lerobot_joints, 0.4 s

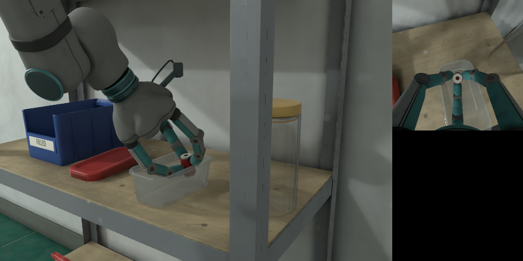R joints -26 29 81 38 -83 26 -122, 683 175 56, 58 -20 -79, -64 -71 -29, 23, tips 0 -23 178, 20 11 178, -16 9 178. Camera 184 -218 265, 79 57 -23, 58 -81 -2
{"j1.pos": -25.6, "j2.pos": 28.5, "j3.pos": 81.4, "j4.pos": 38.2, "j5.pos": -82.7, "j6.pos": 25.7, "j7.pos": -121.6, "grip.pos": 12, "thumb_x.pos": 0.0, "thumb_y.pos": -22.5, "thumb_z.pos": 178.5, "index_x.pos": 19.6, "index_y.pos": 10.8, "index_z.pos": 178.4, "middle_x.pos": -16.4, "middle_y.pos": 9.3, "middle_z.pos": 178.0}

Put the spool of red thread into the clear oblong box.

{"j1.pos": -25.5, "j2.pos": 28.3, "j3.pos": 81.7, "j4.pos": 38.1, "j5.pos": -82.9, "j6.pos": 25.5, "j7.pos": -121.4, "grip.pos": 17, "thumb_x.pos": 0.0, "thumb_y.pos": -27.1, "thumb_z.pos": 178.7, "index_x.pos": 23.2, "index_y.pos": 13.2, "index_z.pos": 178.7, "middle_x.pos": -19.4, "middle_y.pos": 11.3, "middle_z.pos": 178.0}
